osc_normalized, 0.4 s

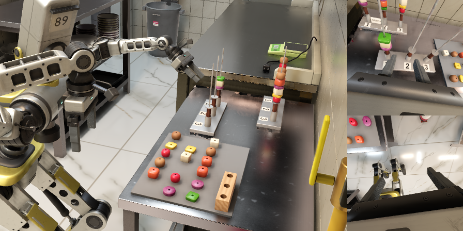R 279 -292 277, 0 0 -100, 0 -100 0, 110. L 520 457 163, 78 -23 -59, -28 -96 0, 45. Base. Camera 603 -1158 812, -10 88 -46, 99 14 5

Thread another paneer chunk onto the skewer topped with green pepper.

[0.000, 0.000, 0.000, 0.000, 0.000, 0.000, -1.00, -0.089, -0.566, -0.134, 0.066, 0.198, 0.003, 0.24, 0.000, 0.000, 0.000]
